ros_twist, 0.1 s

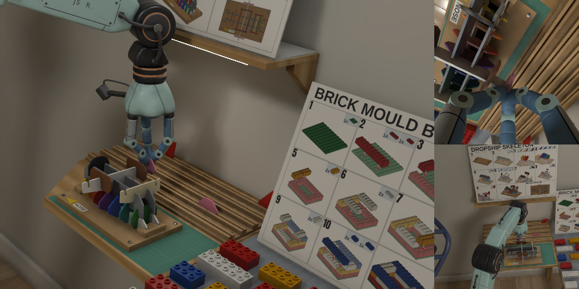R 554 27 864, 4 -2 -100, 87 48 3, 0, tips 0 -9 145, 2 4 144, -3 4 145. Base. Camera 338 -958 1322, 31 87 -39, 95 -29 10

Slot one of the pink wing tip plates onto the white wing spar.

twist: {linear: {x: 0.000, y: 0.000, z: 0.000}, angular: {x: 0.00, y: 0.00, z: 0.00}}
gripper: {position: 0.000}
thumb: {thumb_x: 0.000, thumb_y: -0.077, thumb_z: 0.031}
index: {index_x: 0.075, index_y: 0.046, index_z: 0.046}
middle: {middle_x: -0.080, middle_y: 0.051, middle_z: 0.051}
cmd_vel: {linear: {x: 0.000, y: 0.000}, angular: {z: 0.00}}
